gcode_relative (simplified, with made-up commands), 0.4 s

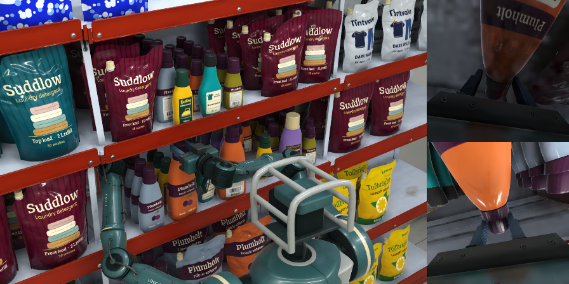R 487 76 1291, 100 6 0, -6 100 0, 39. L 762 288 1263, 100 8 5, -8 100 -1, 65. Base. Camera -830 854 2121, 73 -50 -47, -56 -83 0

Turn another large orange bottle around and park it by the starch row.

T1 G91 G1 X0.5 Y-0.5 Z-1.6 A0.0 B0.0 C0.0 S0.9
T2 G91 G1 X3.7 Y0.4 Z0.0
